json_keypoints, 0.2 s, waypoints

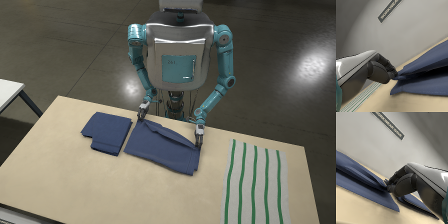R 257 -241 860, 74 -16 -66, 57 -37 73, 0, tips 14 46 122, 21 55 125, 4 55 124. L 458 125 863, 73 -14 -66, -68 -7 -73, 0, tips 13 -53 119, 21 -49 123, 3 -59 126. Base. Camera 1015 -61 1951, -60 0 -80, -1 100 1
{"right": {"points": [168.5, -221.2, 939.3, 251.1, -237.1, 853.1, 262.6, -244.4, 867.8], "thumb": [13.8, 45.7, 121.7], "index": [21.2, 55.3, 125.3], "middle": [3.5, 54.5, 124.0]}, "left": {"points": [370.1, 142.6, 943.0, 451.4, 124.6, 856.1, 465.0, 125.9, 870.7], "thumb": [12.9, -52.8, 118.7], "index": [21.1, -49.2, 122.6], "middle": [2.8, -58.7, 126.2]}, "base": [0.0, 0.0, 0.000]}

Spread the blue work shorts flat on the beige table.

{"right": {"points": [167.7, -221.1, 940.3, 243.2, -232.7, 845.1, 268.8, -248.9, 877.8], "thumb": [14.9, 25.5, 124.2], "index": [21.3, 68.1, 125.2], "middle": [4.5, 68.5, 125.1]}, "left": {"points": [369.8, 142.8, 943.6, 442.9, 124.1, 847.7, 473.0, 127.0, 880.3], "thumb": [14.9, -25.2, 124.5], "index": [22.2, -67.5, 125.6], "middle": [3.9, -68.4, 125.1]}}
